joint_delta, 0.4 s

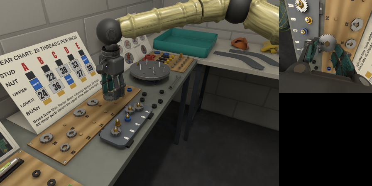R joints 106 27 72 86 -75 -81 -32, 830 -54 108, 0 0 -100, 100 -4 0, 51. Torso joints 564. Camera 356 402 509, 51 -67 -53, -79 -61 1

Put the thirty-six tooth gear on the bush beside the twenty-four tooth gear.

R509497498594496520611490 T501
